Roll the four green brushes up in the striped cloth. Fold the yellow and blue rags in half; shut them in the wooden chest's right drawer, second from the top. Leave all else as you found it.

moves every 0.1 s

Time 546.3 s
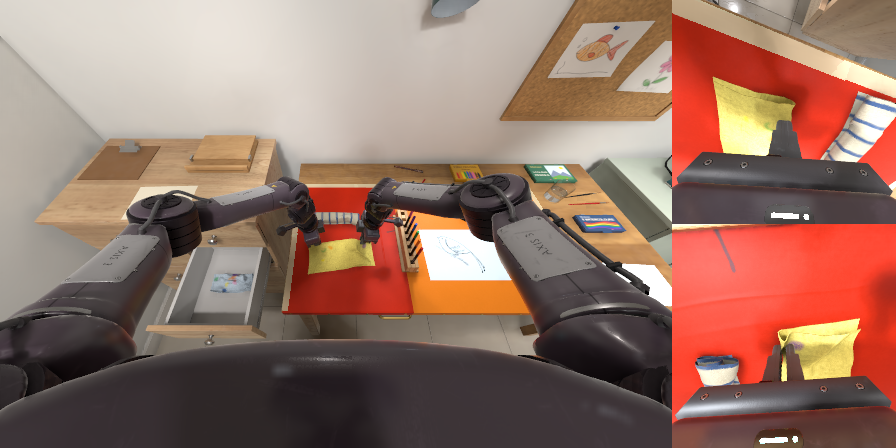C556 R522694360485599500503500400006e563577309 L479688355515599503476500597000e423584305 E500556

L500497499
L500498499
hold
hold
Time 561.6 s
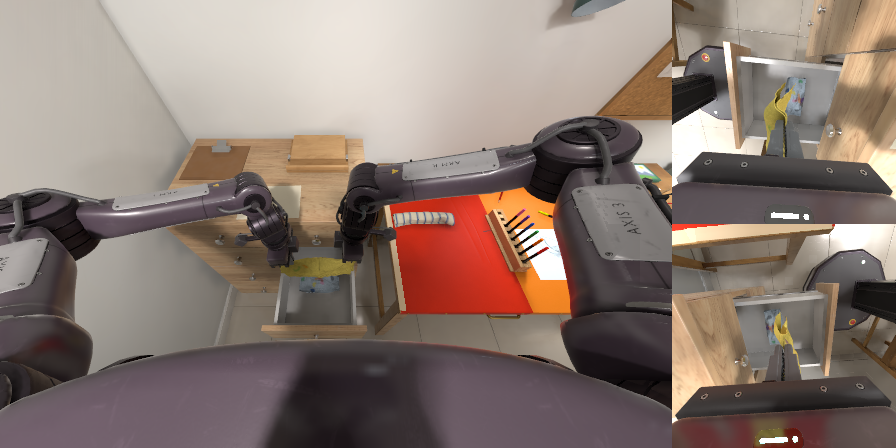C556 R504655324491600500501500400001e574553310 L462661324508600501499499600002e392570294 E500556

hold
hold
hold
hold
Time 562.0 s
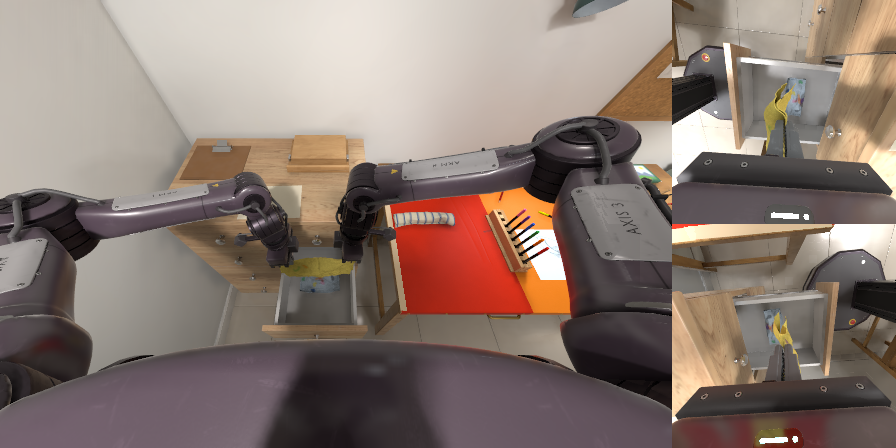C556 R504655324492600500501500400001e575553311 L462661324508600501499499600002e393570293 E500556

R501501496 L500501496
R500503492 L499503492
R499505488499500499500 L499505488499500501500
R498507485 L499507485
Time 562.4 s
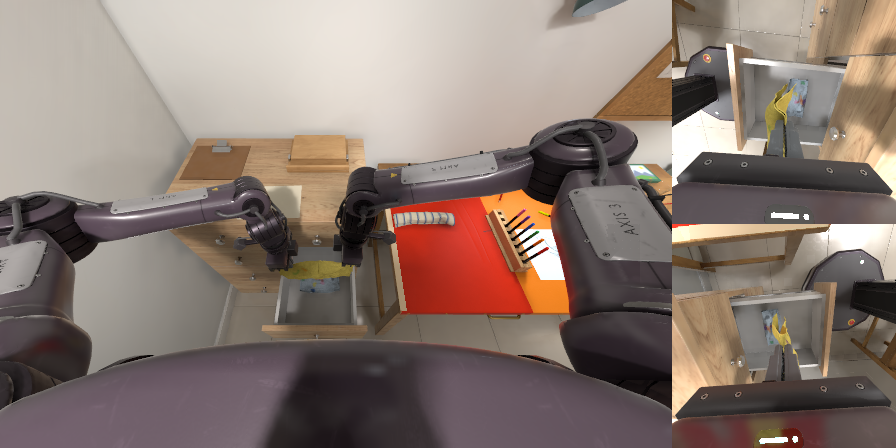C556 R504656321492600499501499400001e575554311 L462662321508600500499500600002e392571293 E500556

R498509482498500499500 L498509481498500501500
R498510479 L497511479
R497510477498499499500 L497512478498500501500
R497511477 L497512477498500501500
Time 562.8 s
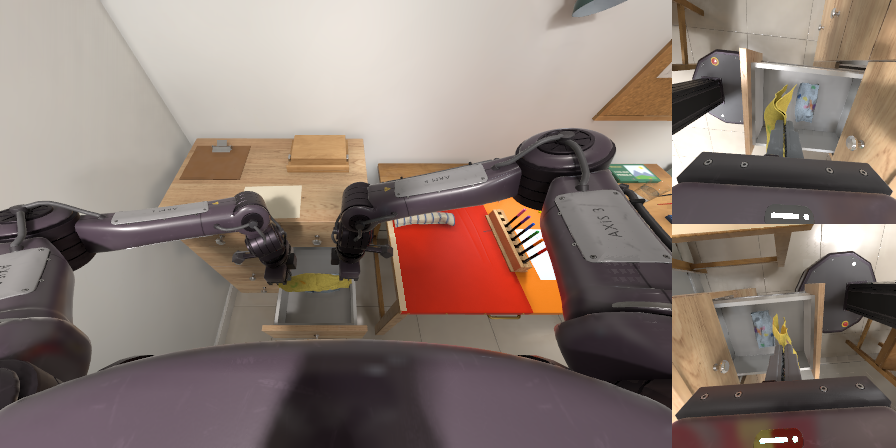C556 R502660313494600497501497400001e573558311 L460667313507600497499503600002e391574291 E500556

R498509481499500499500 L498510480498500501500
R499508484498500500500 L498508484
R499506488 L499506488
R500503491 L500504491
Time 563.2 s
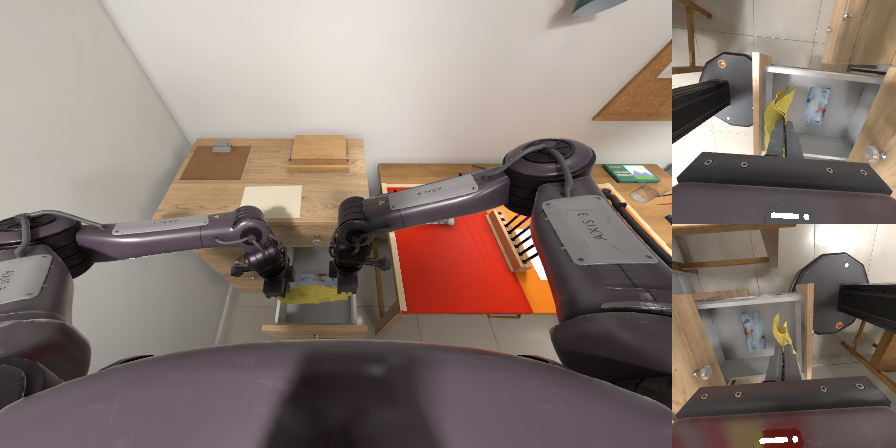C556 R501664306494600495501495400001e571562311 L459671306506600495499505600002e390576289 E500556

R500501494 L500501495499500501500
hold
R501500500500500499500
R501499500e498497501
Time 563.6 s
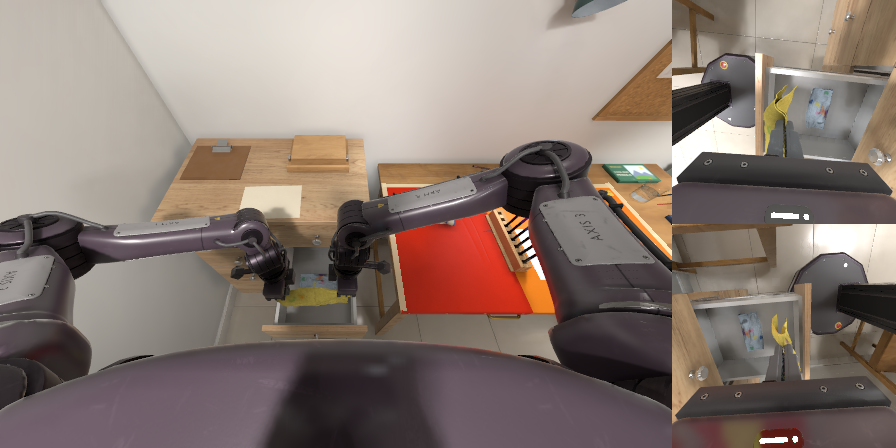C556 R501665305495600495501495400001e571562311 L459672304505600494499506600002e390576289 E500556

Re498496501
hold
hold
hold
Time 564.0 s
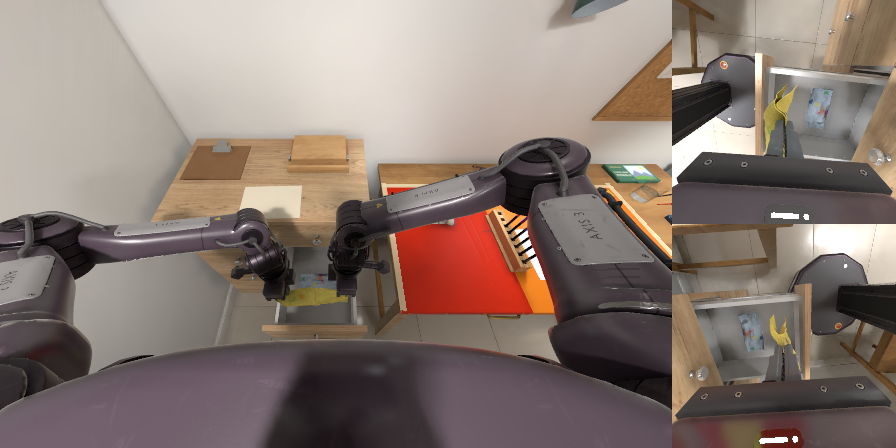C556 R501665305495600495501495400001e570561312 L459672304505600494499506600002e390576289 E500556

hold
R501500499
R501500500
hold
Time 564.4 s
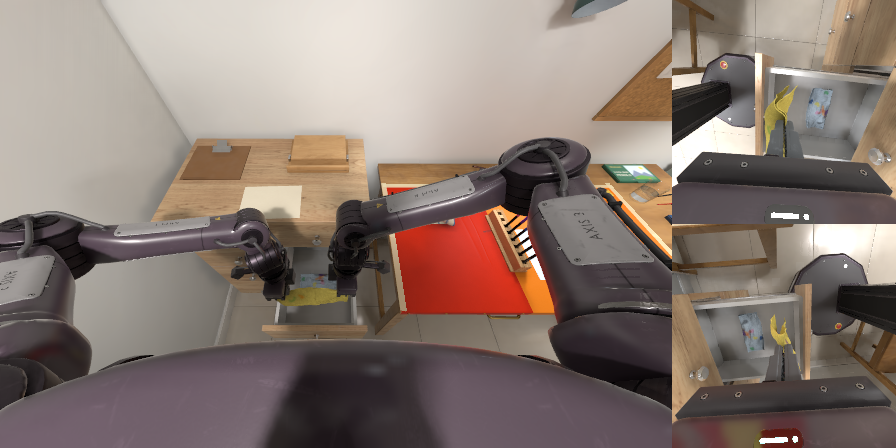C556 R501665305495600495501495400001e570561312 L459672305505600494499506600002e390576289 E500556

R501500499
hold
hold
hold
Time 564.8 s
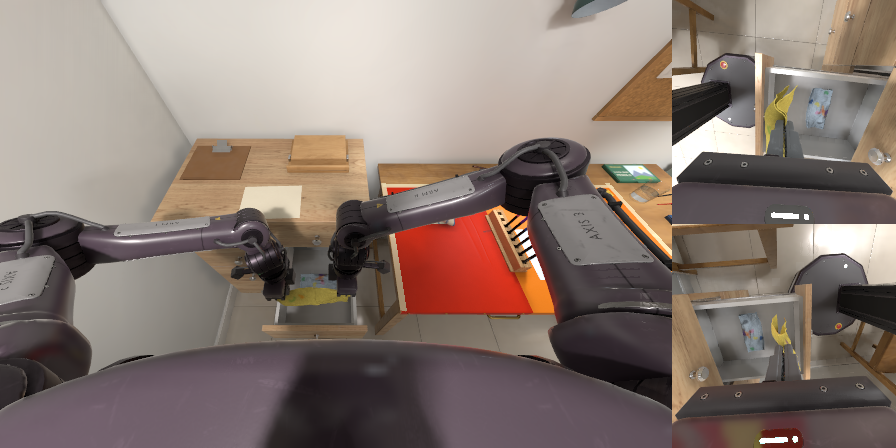C556 R501665305495600495501495400001e570562312 L459672305505600495499506600002e390576289 E500556

hold
hold
hold
R501502499e501502500 L501502499e500501501
R501507499e501507500 L501507499e500506501
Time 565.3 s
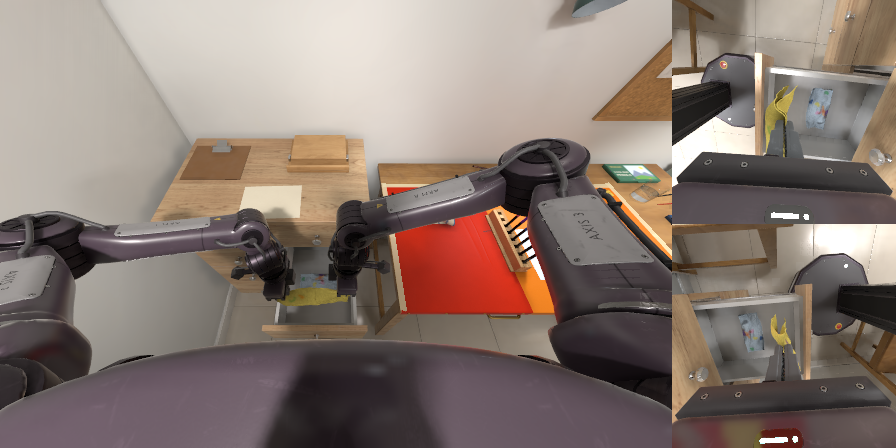C556 R501666305495600495501495400001e570561312 L459672305505600495499506600002e390576289 E500556

R501513499e501514500 L500513499e500513501
R501518499e500519500 L500518499e500518501
R500522499e500522500 L501522499e501521501
R500522499e500521500 L501522499e501521501
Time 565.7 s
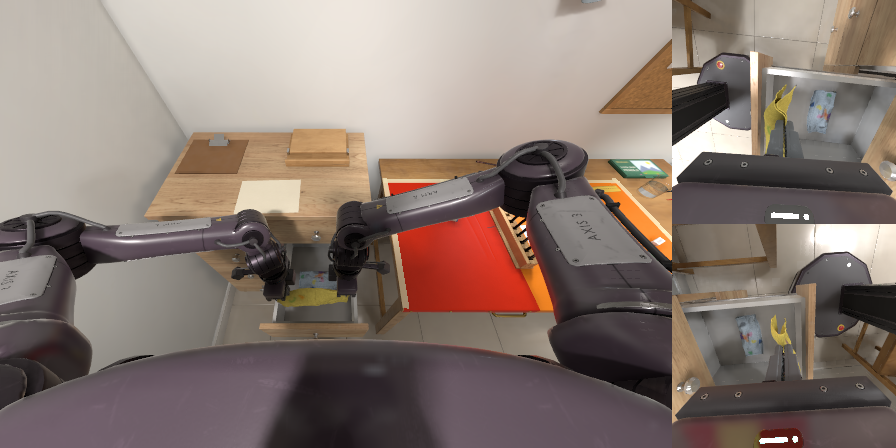C556 R501666305495600494501494400001e570561311 L459673304505600494499506600002e390575289 E500556

R501521499e500520500 L501521499e501521500
R501518499e500518500 L501518499e500518500
R500516499e500517500 L501516499e500516501
R500516499e500517500 L500516499e500517501
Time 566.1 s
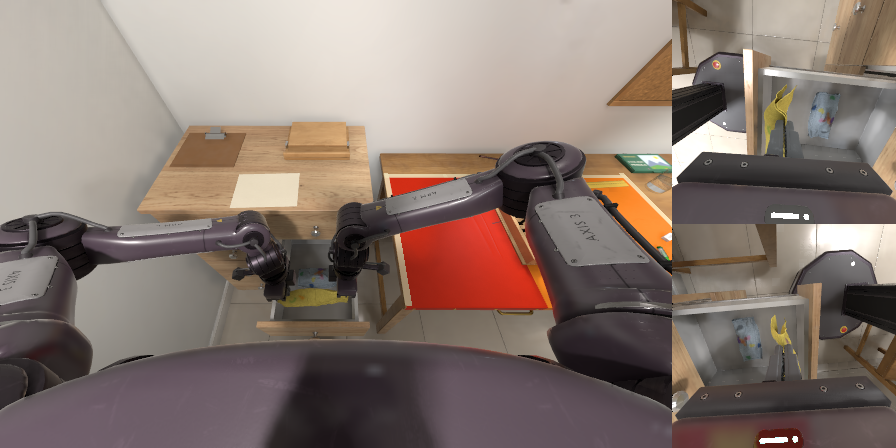C556 R501667305495600495501495400001e570562311 L459674305505600495499505600002e390576289 E500556

R501516499e501517500 L500516499e500518501
R501517499e501518500 L501517499e500519501
R501519500e500520500 L501519499e500519501
R500519500e500520500 L501519499e500520501
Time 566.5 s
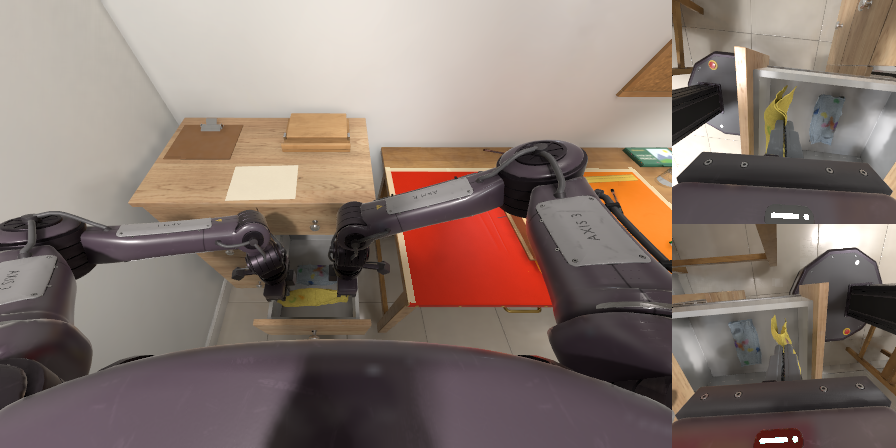C556 R502667305495600495501495400001e570561312 L459674304505600495499506600002e390575289 E500556

R500520499e500520500 L500519499e500520500
R501518499e500519500 L500518499e500519500
R501517499e501518500 L501518500e500518501
R500518499e501519500 L501518499e501519501
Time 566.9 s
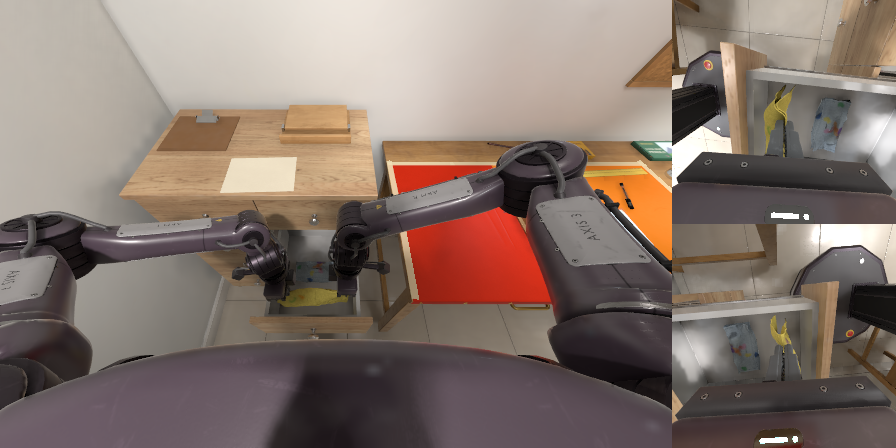C556 R501667305495600495501495400001e570561312 L459674305505600495499506600002e390576289 E500556

R500518499e500518500 L501517499e500518501
R501514499e501516500 L500514499e500517501
R501509499e502512500 L500509499e499513501
hold
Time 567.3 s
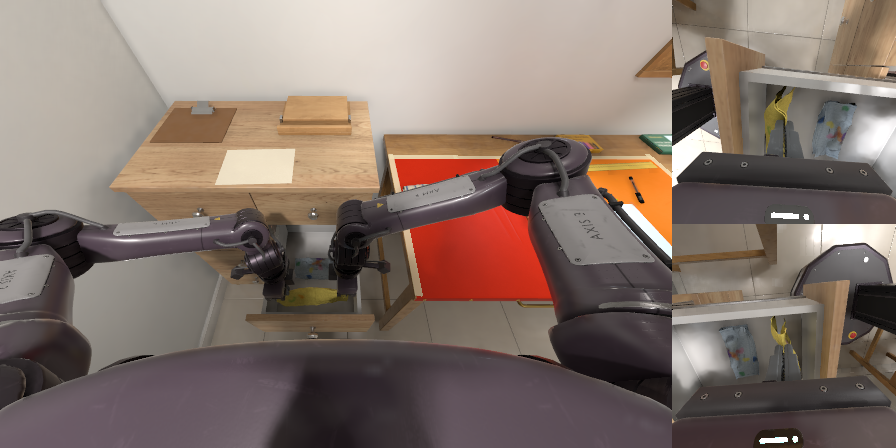C556 R501665305495600495501495400001e570561312 L459672304505600495499506600002e390575289 E500556

L501500500
hold
hold
L500500499
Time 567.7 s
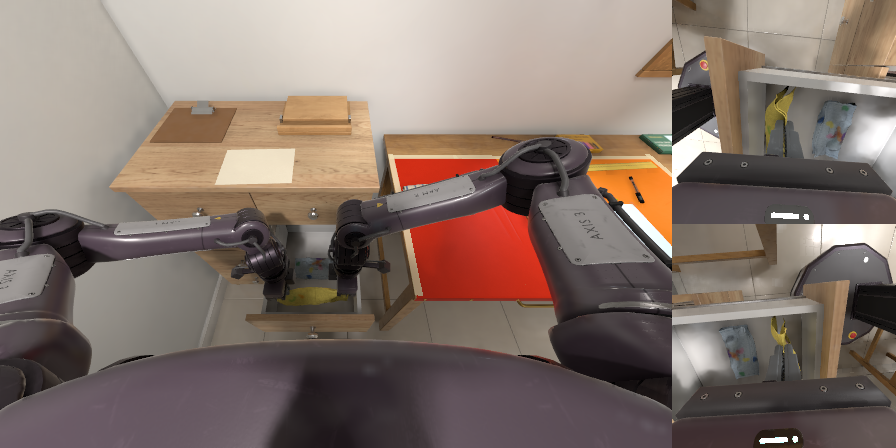C556 R501665305495600495501495400001e570561312 L459672305505600494499506600002e390576289 E500556

hold
hold
hold
hold
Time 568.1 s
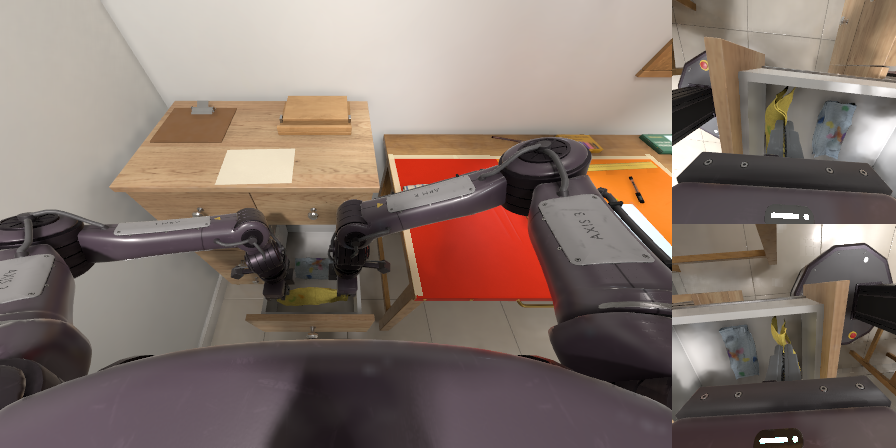C556 R501665305495600495501495400001e570561312 L459672305505600494499506600002e390576289 E500556

hold
hold
hold
R500501498 L500501498
R500503497499500500500 L500503497
